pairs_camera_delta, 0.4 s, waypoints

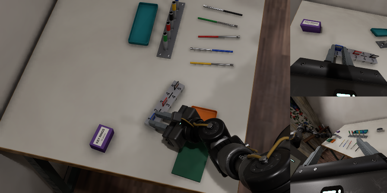R 530 -475 1174, -83 55 -11, -49 -62 61, 110. L 33 66 1168, -71 -18 68, 54 -75 37, 23. Camera 1088, -7 -50 -86

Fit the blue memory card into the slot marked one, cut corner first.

R: position x=+0 y=+0 z=+0 | L: position x=+0 y=+1 z=+1 grip=-6
